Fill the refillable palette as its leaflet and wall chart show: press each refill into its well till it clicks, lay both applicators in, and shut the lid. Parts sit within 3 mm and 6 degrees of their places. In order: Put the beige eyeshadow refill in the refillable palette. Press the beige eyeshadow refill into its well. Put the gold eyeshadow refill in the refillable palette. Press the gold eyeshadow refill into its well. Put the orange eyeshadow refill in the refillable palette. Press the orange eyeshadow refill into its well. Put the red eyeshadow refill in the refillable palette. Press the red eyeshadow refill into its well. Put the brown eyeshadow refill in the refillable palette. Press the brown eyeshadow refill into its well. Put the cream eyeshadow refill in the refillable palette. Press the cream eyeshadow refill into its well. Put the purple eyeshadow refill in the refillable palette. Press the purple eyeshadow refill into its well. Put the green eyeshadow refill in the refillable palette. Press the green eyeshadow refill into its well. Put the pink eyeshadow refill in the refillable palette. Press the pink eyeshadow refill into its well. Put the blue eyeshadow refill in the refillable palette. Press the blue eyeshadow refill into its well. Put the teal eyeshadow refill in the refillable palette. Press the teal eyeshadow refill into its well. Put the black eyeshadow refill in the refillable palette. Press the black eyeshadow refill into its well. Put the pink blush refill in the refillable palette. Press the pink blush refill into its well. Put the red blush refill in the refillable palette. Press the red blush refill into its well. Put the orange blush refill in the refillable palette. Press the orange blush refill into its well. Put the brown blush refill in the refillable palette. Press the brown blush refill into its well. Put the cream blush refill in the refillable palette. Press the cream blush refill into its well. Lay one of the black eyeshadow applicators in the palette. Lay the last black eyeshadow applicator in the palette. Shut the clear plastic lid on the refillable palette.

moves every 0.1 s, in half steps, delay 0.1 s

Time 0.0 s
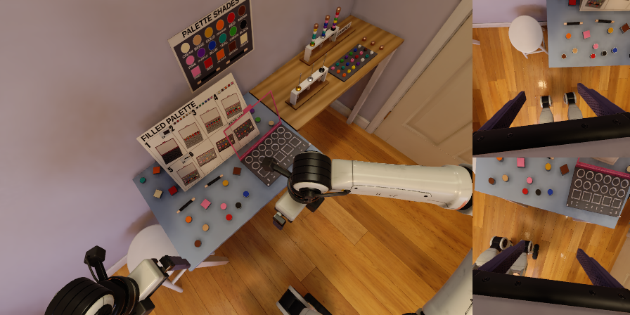C564 R521658283500600500569500572128e594587264 L437649235500600500569500572128e418607166

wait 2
R503500501500502500500
R507498503499504503500
R511498505499506503500
R514498507499508503500e515506494
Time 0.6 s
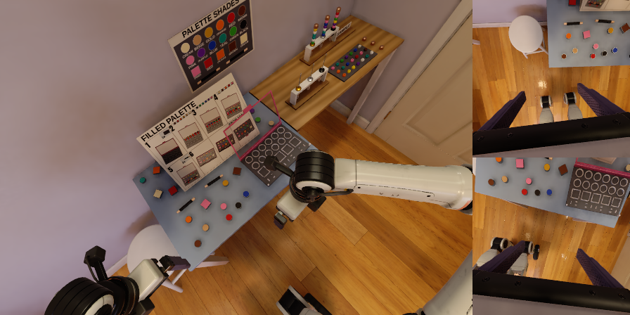C564 R522658283499600500571501571128e595588264 L437649235500600500569500572128e418607166

R517496508498510504500e520508491
R520496508496512505500e526516492
R522498507497514507500e530522494
R522500507496516508500e533524492
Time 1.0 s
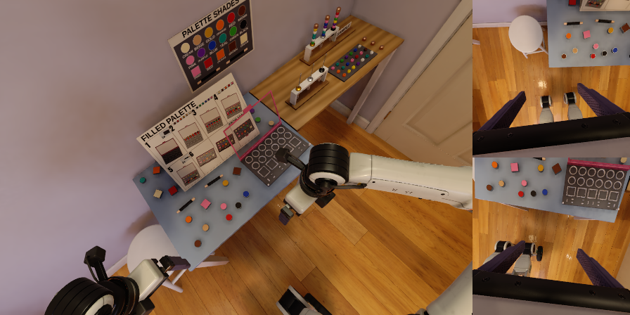C564 R526657285495600498576505565128e600591263 L437649235500600500569500572128e418607166

R522502504494516509500e533528492
R522504504494516509500e532534493
R520506501491514508500e531540496
R515510497490514510500e528544498
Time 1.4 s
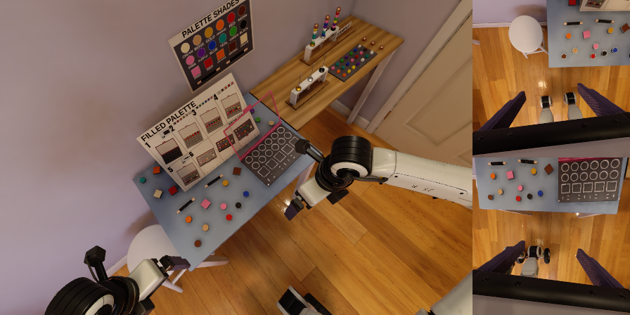C564 R531658286486599494583515553128e609600261 L437649235500600500569500572128e417607166

R509512496489514512500
R503514491488512511500
R497514488488508511500e512552507
R487514485486506512500e507556510
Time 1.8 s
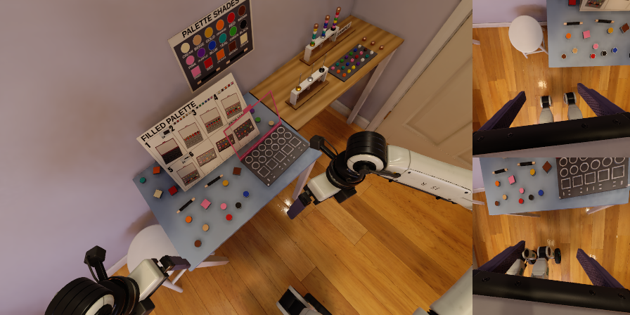C564 R532660285478597487586526545128e613609261 L437649235500600500569500572128e417606166

R480516482485504510500e500562517
R475514478486500507500e489556522
R466510475488496508500e484552526
R462510473488494508500e475554527
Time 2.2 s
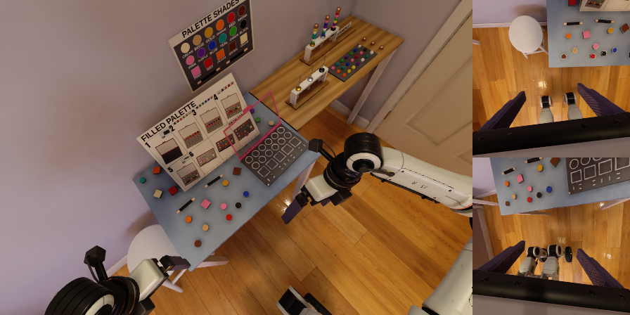C564 R527663280470593478584537540128e613621264 L437649235500600500569500572128e417606166

R456504472490492507500e467548530 Le501500502
R454502468492490503500e459536533 Le500500500
R451496468496488501500e456524535
R453492467497486499500e449514535
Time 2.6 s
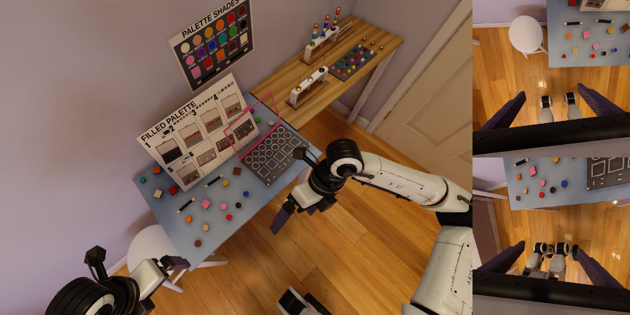C564 R518664274469590469580542543128e606631271 L437649235500600500569500572128e418607167

R456490467501484497500e448508533
R459488468502484496500e444500531
R463486470505484494500e443490529
R465486473510486493500e445482526
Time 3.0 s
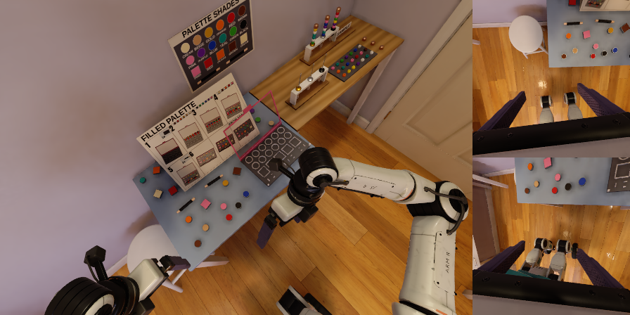C564 R508662266475591467575540552128e594633278 L437649235500600500569500572128e418606166

R470484477512486492500e449474520 Le500500500
R475484481512488492500e450468515
R479484483513490491500e453466513
R484484487516490492500e460460508
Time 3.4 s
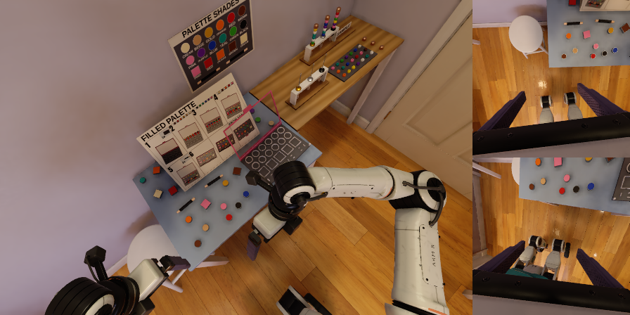C564 R502659262484595473572529563128e582627283 L437649235500600500569500572128e418607166

R486484490518492490500e460458505
R490484492518494490500e468458503
R492486496516496492500e473458499
R496486498514496493500e474466498
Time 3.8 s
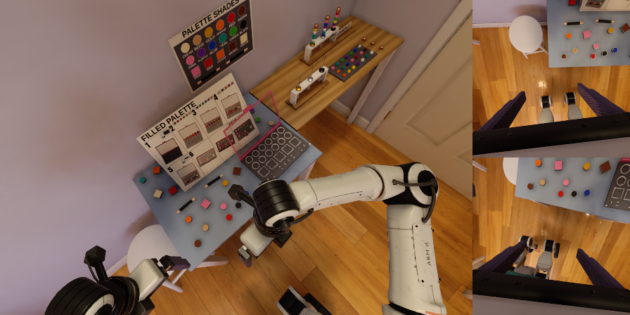C564 R499655260493599486570515570128e573618284 L437649235500600500569500572128e418606166

R497488499514498493500e476468497
R496490501513498494500e482468495
R498490501511498495500e487474495
R499492503508500497500e492482496
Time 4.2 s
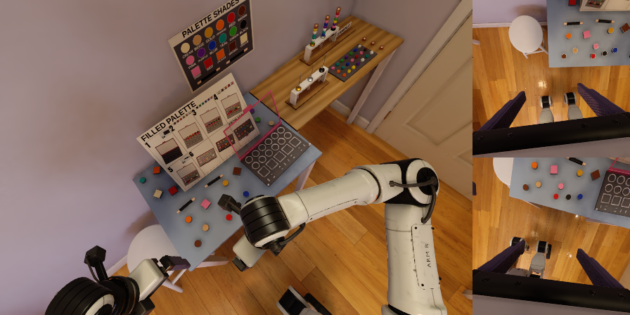C564 R498653260498600496569504572128e568611283 L437649234500600500569500572128e417606166

R501494502505500497500
R500496500503500498500
hold
hold
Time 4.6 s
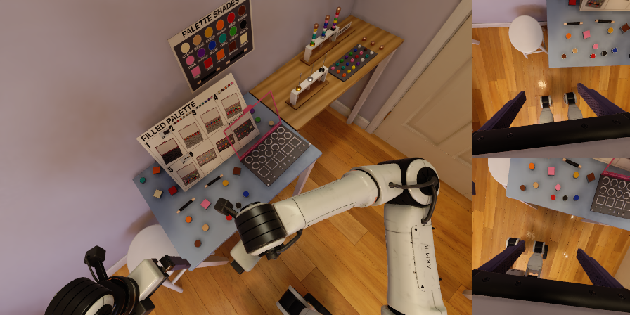C564 R498651260500600500569500572128e566608283 L437649235500600500569500572128e418607166

hold
B500500497
B499500490
B499500481
B498500472
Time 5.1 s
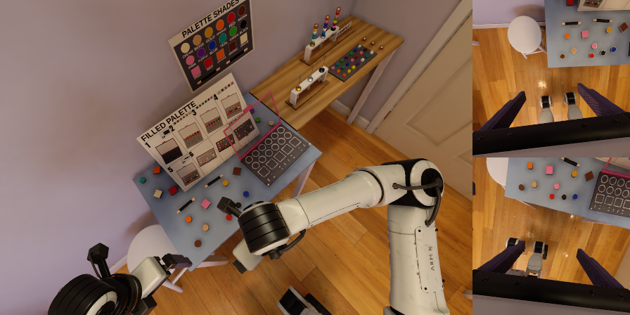C564 R501651260500600500571500571128e567608282 L439649236500600500570500571128e418607168

L501500502 B498500464
B497500456
B497500449
R503500501 B496500442
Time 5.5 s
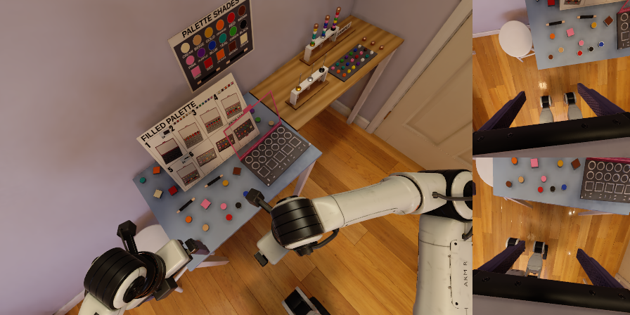C564 R514651262500600500579500562128e581608277 L450649246500600500578500562128e420607179

L503500501 B496500437
B496501432
B496501427
B495500423
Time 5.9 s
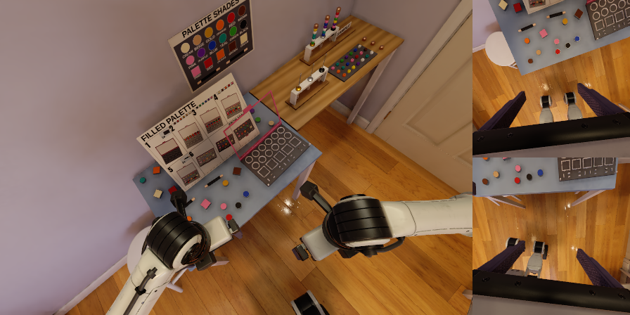C564 R537651261500600500589500545128e605608263 L470649258500600500589500545128e428607197

B495500421
B495500420
B495501419
B495501419
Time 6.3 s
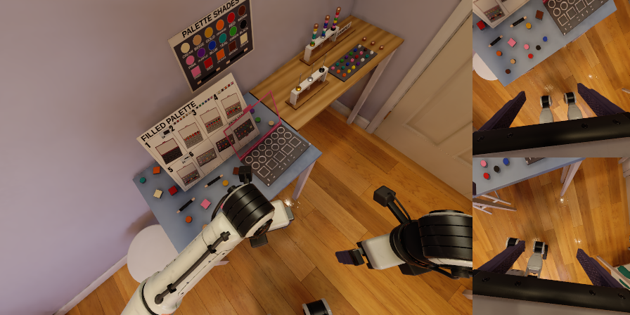C564 R563651254500600500598500522128e629608239 L498649267500600500597500522128e442607218

B495500420
B495500423
B495500426
B496500429
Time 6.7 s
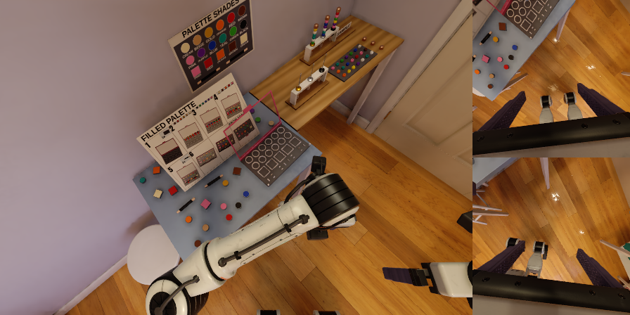C564 R587652241500600500600500498128e648608210 L527649269500600500600500498128e461607235

B496500434
B496501440
B496501446
B497500453
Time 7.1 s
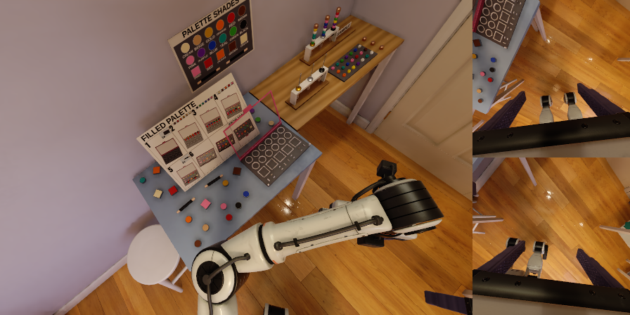C564 R604651226500600500598500478128e657608183 L550649265500600500598500479128e480607246

L498500501 B498500460
B498500468
R498500501 B499500477
B499500486
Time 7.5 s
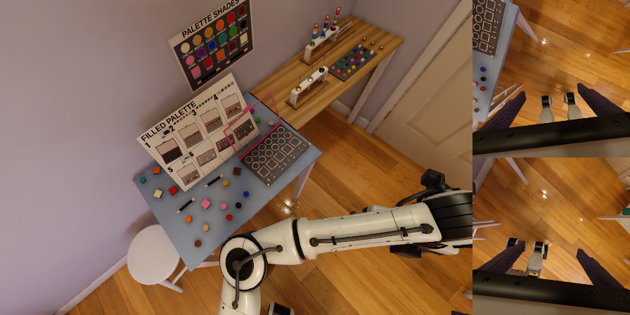C564 R612651216500600500595500467128e661608166 L563649261500600500595500468128e492607250

R499500503 L498500501 B500500493
B504500498
B511500499
B520500498
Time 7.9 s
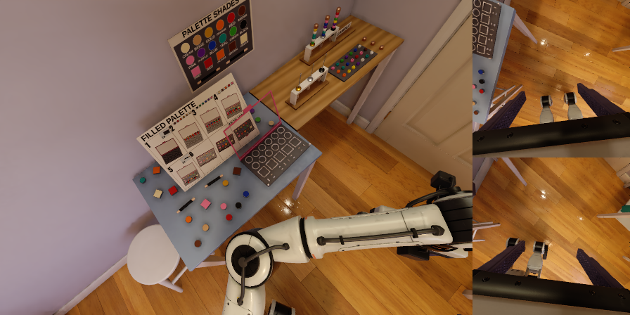C564 R613651216500600500594500466128e661608163 L565649261500600500594500466128e495607252

B529500496
B537500495
B544499494
B550499493
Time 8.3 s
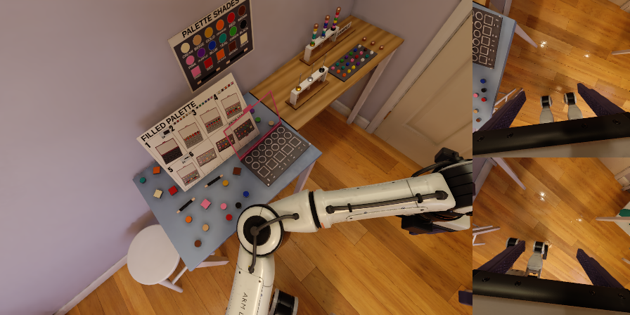C564 R619651227500600500593500465128e665608173 L571649274500600500594500465128e500607263

L501502502 B556500492
B561500492
B564500492
B567499491
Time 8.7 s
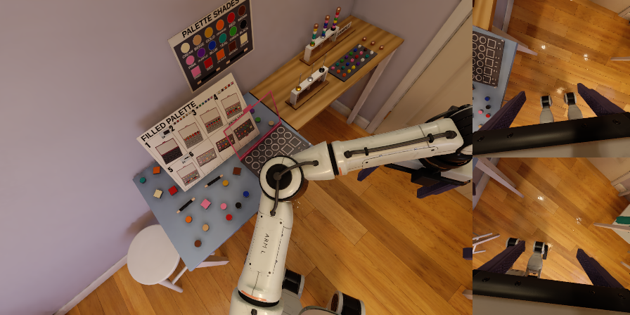C564 R629651249500600500593500462128e674608192 L583649297500600500593500463128e511607286

B569499490
B569499490
B568500491
B567500491
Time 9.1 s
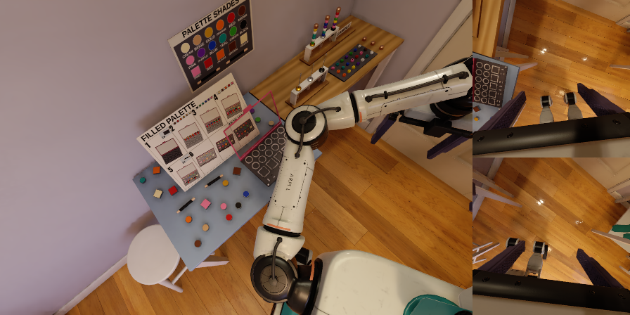C564 R643651275500600500591500460128e686608216 L599649324500600500592500460128e526607315

B565499492
B561499492
B556500492
B550500493
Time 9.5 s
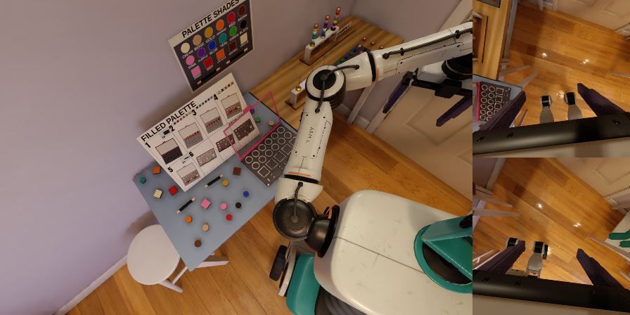C564 R658652300500600500590500457128e701608243 L615649350500600500590500457128e544607348

B544500494
B537500495
B529500496
B520500498
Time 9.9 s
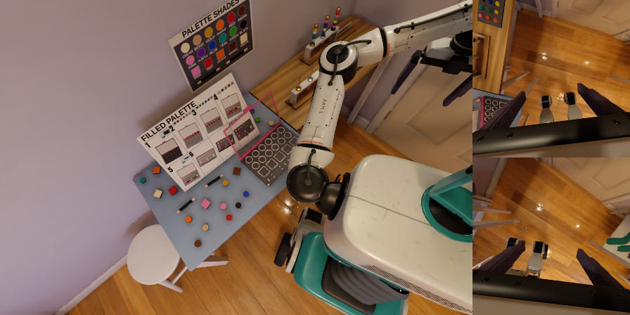C564 R666652313500600500590500456128e707608254 L623649364500600500590500456128e551607360

B512500499
hold
B501500505
B500500514
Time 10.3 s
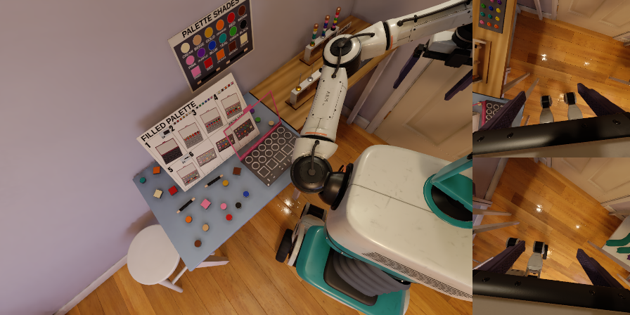C564 R668652317500600500590500456128e710608259 L625649368500600500590500456128e554607366

R498500501 B502500524
B503500532
L498500501 B504500540
R498500501 B505500548
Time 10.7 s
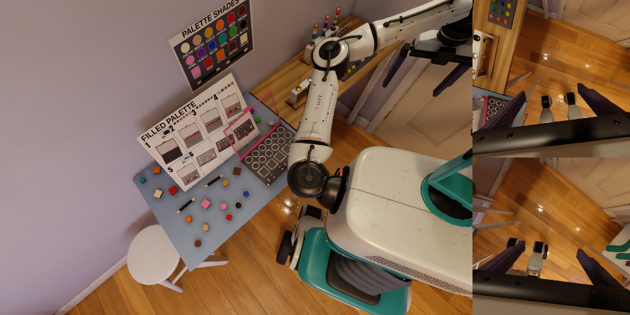C564 R663651324500600500593500463128e709608268 L616649372500600500593500463128e547607365

L498500501 B505500555
B505500561
B506500566
B507500571
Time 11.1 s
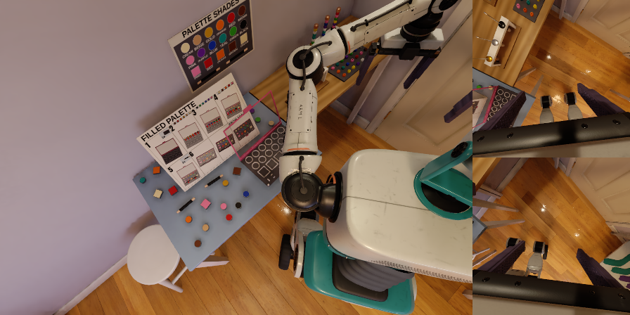C564 R651651340500600500598500480128e707608292 L597649379500600500598500480128e531607360

R499500503 L498500501 B507501575
B506501578
B506501579
B507500580
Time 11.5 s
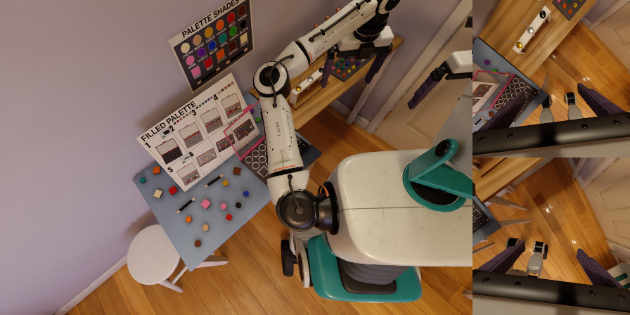C564 R630651358500600500600500503128e696608323 L569649383500600500600500503128e510607350

B507500581
B507500580
B507501578
B507501574
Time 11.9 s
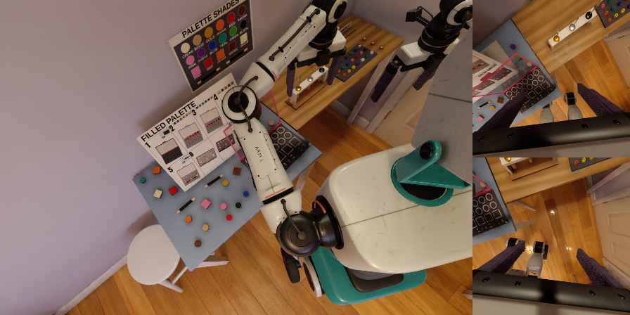C564 R602651372500600500595500530128e672608360 L536649379500600500595500530128e486607329

B506500570
B505500566
R502500499 B505500560
B505500554
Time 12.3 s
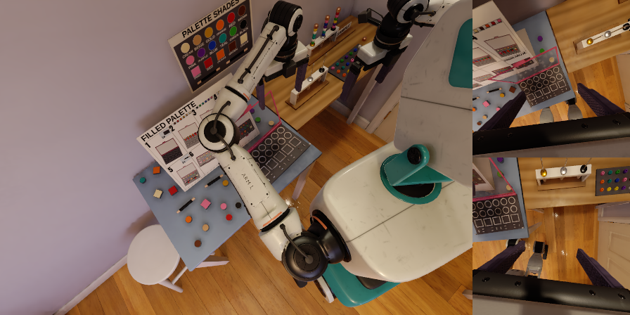C564 R582651377500600500588500547128e655608376 L516649372500600500588500547128e477607315

B504500547
L503500501 B504501539
R502500499 B503501530
B502500522
